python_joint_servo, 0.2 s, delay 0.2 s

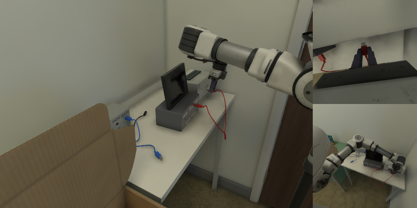R joints 21 101 106 93 -89 -76 -99, 509 -503 70, 18 -3 -98, -25 -97 -1, 16. Torso joints 626. Base. Camera 456 534 520, 30 -83 -46, -95 -31 -4
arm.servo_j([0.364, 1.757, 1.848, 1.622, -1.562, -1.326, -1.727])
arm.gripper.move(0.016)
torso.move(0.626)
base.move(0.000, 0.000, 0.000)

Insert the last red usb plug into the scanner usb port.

arm.servo_j([0.458, 1.717, 1.865, 1.508, -1.513, -1.329, -1.737])
arm.gripper.move(0.007)
